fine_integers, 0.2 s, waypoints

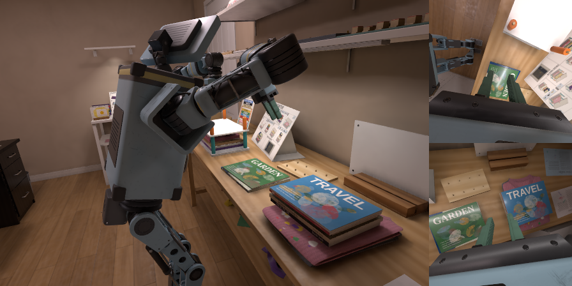R 408 -264 328, 33 -32 -89, -19 -94 27, 30. L 387 161 342, 1 -1 -100, 100 0 1, 30. Base. Camera -211 -967 535, 42 85 -31, 88 -47 -7
40785,-26415,32785,27791,-1964,5228,2980,38729,16063,34222,22126,22167,-12,3045,0,0,0

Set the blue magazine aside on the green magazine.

40773,-26384,32799,27735,-2126,5307,2980,38713,16095,34228,22063,22145,16,3045,-152,-6065,-610
